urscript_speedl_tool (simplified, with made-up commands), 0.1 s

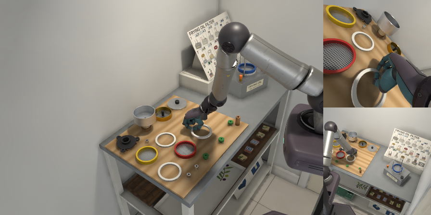R 80 880 1007, 0 100 0, -90 0 44, 0, tips 18 36 106, 19 56 107, 6 44 64, -10 41 57, -21 41 51. Base. Camera 1769, -5 59 81, 100 8 0

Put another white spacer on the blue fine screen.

speedl(in_tool([-0.036, -0.007, -0.082, 0.00, 0.00, 0.00]), a=5)
rq_move(255)
set_thumb([0.000, 0.000, 0.000])
set_index([0.000, 0.000, 0.000])
set_middle([0.000, 0.000, 0.000])
set_ring([0.000, 0.000, 0.000])
set_little([0.000, 0.000, 0.000])
set_base([0.000, 0.000, 0.00])
